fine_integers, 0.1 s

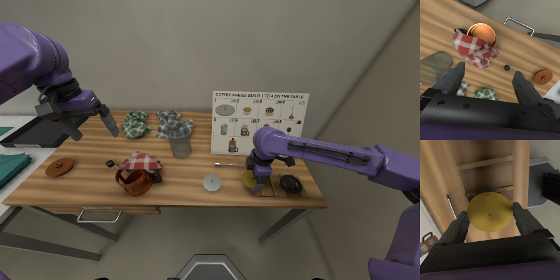R 419 -174 902, 0 0 -100, -100 1 0, 86. L 440 340 1122, 0 0 -100, -18 98 0, 94. Base. Head 0 45. Camera 131 0 1404, 71 0 -71, 0 -100 0
41879,-17414,90230,22134,-22247,20,8562,43994,33964,112242,-2819,31255,44,9400,0,0,0,12,7870

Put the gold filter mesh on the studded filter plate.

42082,-14209,90119,22166,-22269,7,8279,44002,33989,112233,-2818,31258,34,9400,-4,0,3,30,7863
